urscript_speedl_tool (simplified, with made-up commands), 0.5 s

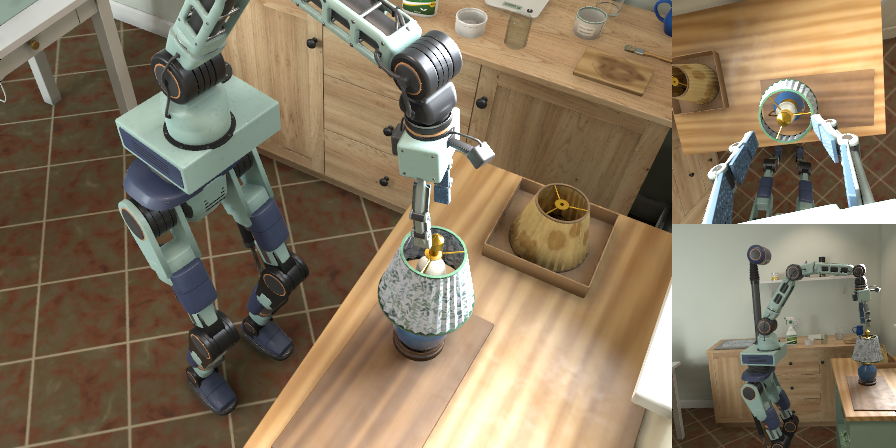R 152 807 706, 14 99 -1, -39 4 -92, 83. Base. Camera 1174, 0 76 65, 100 0 0

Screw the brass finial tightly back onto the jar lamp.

speedl(in_tool([-0.027, 0.004, -0.032, 0.20, 0.42, -0.49]), a=5)
rq_move(73)
set_base([0.000, 0.000, 0.000])
